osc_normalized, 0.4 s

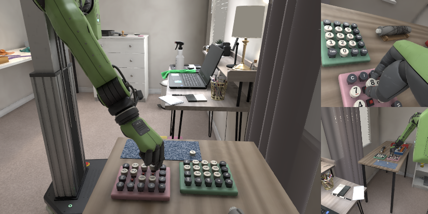R 354 -624 60, 9 8 -99, 67 -74 0, 7, tips 15 31 124, 16 61 125, 6 45 63, -10 43 56. Base. Camera 336 -1141 434, 7 93 -37, 100 -7 1

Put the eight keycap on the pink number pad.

[0.001, -0.002, -0.145, 0.000, 0.004, -0.002, 1.00, 0.000, 0.000, 0.000, 0.000, 0.000, 0.000, 0.000, 0.000, 0.000, 0.000, 0.000, 0.000, 0.000, 0.000, 0.000]
